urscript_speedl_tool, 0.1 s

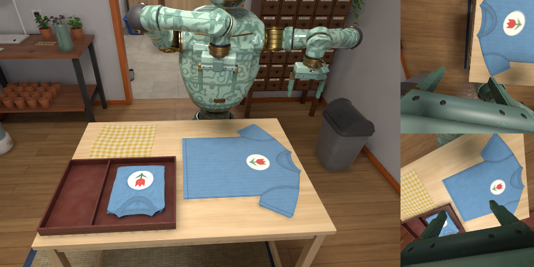R 65 429 835, 0 100 -1, 100 0 -9, 100. L 418 502 939, 1 100 -1, -100 1 9, 100. Base. Camera 1479, 1 60 80, 100 -2 0

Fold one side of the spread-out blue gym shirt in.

speedl(in_tool([0.001, -0.043, 0.092, 0.01, -0.02, 0.55]), a=5) # right
rq_move(33) # right
speedl(in_tool([0.029, 0.029, 0.064, 0.00, 0.00, 0.61]), a=5) # left
rq_move(35) # left
set_base([0.000, 0.000, 0.00])
